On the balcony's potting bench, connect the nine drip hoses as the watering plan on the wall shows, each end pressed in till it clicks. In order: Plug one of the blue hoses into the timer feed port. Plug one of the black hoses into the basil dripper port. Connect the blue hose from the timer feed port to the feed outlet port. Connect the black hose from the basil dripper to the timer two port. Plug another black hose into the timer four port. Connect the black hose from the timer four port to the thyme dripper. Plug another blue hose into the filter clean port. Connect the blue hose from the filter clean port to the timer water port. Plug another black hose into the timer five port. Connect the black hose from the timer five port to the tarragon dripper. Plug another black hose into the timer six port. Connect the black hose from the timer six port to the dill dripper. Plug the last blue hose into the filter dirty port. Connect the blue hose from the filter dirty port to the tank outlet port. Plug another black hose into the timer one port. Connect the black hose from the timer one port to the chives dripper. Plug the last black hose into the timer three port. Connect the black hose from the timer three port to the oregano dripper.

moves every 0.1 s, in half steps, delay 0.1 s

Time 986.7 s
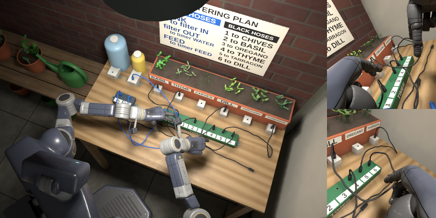C564 R533828365502593537600500496072t515488623i515605624m506544574r490540566l479539560e528801275 L499833387546587486413542476096t515513623i524395625m506394626r490460566l479461559e379820409

R494510501497476495500t500516500i500483499 L488498498490498500500t500483502i500512501m500512500
R492516501495470495500t500514498i500485496 L484498498486496500500t500485501i500511500m500511500
R490516500493466493500t500510493i500488488 L482498497484494502500t500490500m500511500
R490516500493464493500t501511486i501488484e504498474 L480498497482494501500t500489500i500507499m500512500
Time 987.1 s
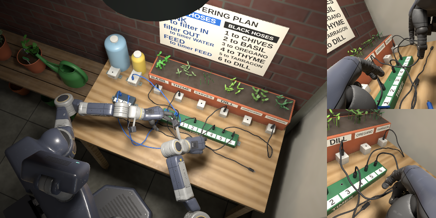C564 R532830366499594535599497511048t515503624i515588623m506544574r490540566l479539560e528802271 L497833386547586481413541472076t515497625i523407626m506404626r490460566l479461559e377821408

R490518502493464493500t501510485i502489488 L480498497482496501500t500487500i500511500m500512500
R490518502493464493500t501512489i502490494 L478500499482496501500t500488500i500512500m500512500
R490518502493464495500t501512495i501491499 L478500499482494501500t500490500i500511500m500512500
R490516502495466495500i500495500 L480500497482494501500t500491500i500512500m500512500
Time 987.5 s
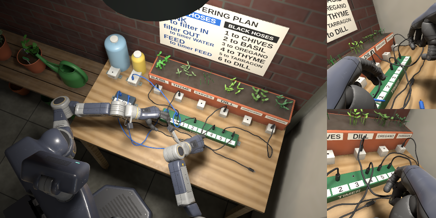C564 R530835366495596528592493538028t516516608i517574608m506544574r490540566l479539560e529802266 L493833386547583471414535463050t515484625i524418626m506419626r490460566l479461559e372823405

R490518502495466493500t501509499i500495500 L480500497480494501500t500501500i500501500m500501500
R490518500493464493500t500498500i500499500e502494484 L478500497480494501500t500496499i500503500m500503499r500500498l500500498
R490516502493464493500t499496500i500498499m500500498r500500498l500500498 L478498499482494501500t500500499r500500501l500500501
R490516502493464493500t500499500i500498500m500500501r499500500l500500499 L480498499482494501500t500494499i500505499m500505499r500500499l500500499e479502489
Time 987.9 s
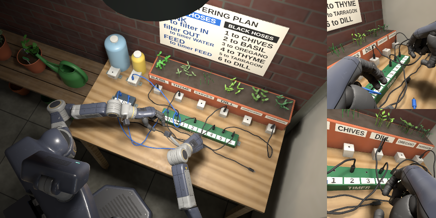C564 R528839367493597522578492562014t517527606i517567608m506543574r490540566l479539560e529803263 L489833385548578460416529454038t515478625i524425626m506427625r490460565l479461559e367825402

R490518502493464495500t500503500m500500501r500500501l500500501 L480498497482496501500r500499498l500499498
R490518502495464495500t501504500l500500501 L480500497482496501500t500501500i500501500m500499500r500500501l501500500
R490518502495464493500t500501500 L478500497480494501500t500498500i500502500m500501500r500500499l501500500
R490518502493464493500t500502499i500497499m500500498r500500498l500500498 L478500497480494501500t500501501m500501501r500500502l500500502
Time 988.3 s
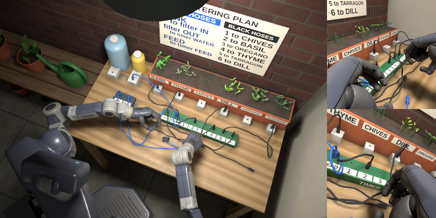C564 R525843368493599514557492581014t517526607i517566608m506543574r490540566l479539560e529802261 L484832385550572452418521447029t515474624i524430625m506431625r490460564l479460558e363827399

R488518502493464493500t500500499i500499500m500501500r499500500l500500499 L478500499482494501500t500498500i500501500m500501500l500500501
R488518502493464493500t500502499i500497499m500500499r500500498l500500499e501496506 L480500499482494501500t500497500i500501500m500502500r500500499l500500499
R488520502493464493500t501502500i500501500m500500501r500500501l500500501e501496508 L480500497482494501500t500501500m501500500r500500501l500500501
R490524502493464493500i500498499m500500499r500500499l501500500e500500512 L478500497482496499500l500500501
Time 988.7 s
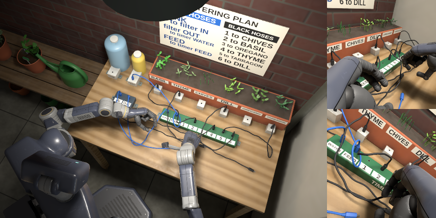C564 R523848368496600506529495596011t517528606i518564607m506544573r490540565l479539559e529802262 L479832384552563443421511439026t515472624i524431625m506432625r490460565l479461558e357830393

R490530502493466495500i500501501m500500501r500500501l500500501e498508514 L478500497482496499500r500500501
R490550500495470495500t500500501e494522511 L480500497482494501500
R492570501497476495500i500501500e492530515 L484498496484496502500
R496572499498486498500 L488500496488498500500
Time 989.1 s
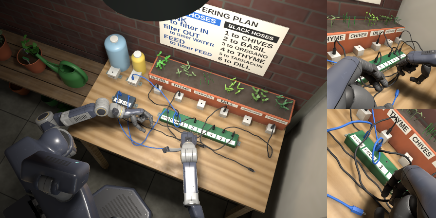C564 R521856369499600501507499600010t518529606i518565608m506543574r490540566l478539559e528804264 L476832384555556437423503436028t515475624i524432625m507432625r490460566l478461560e354831389

R498560498 L490500498492498501500
R498534498
R496510497500500498500
R498498498
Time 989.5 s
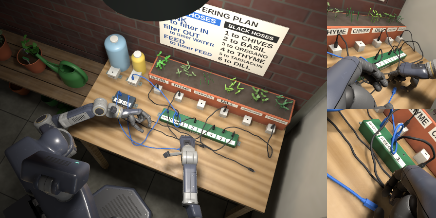C564 R521868369499600500501500600010t518529607i518565607m506543574r490540566l478539560e526810265 L474832383555551434424498435028t515475624i524432625m507432625r490460566l478461560e352832387

L498500498
hold
hold
hold
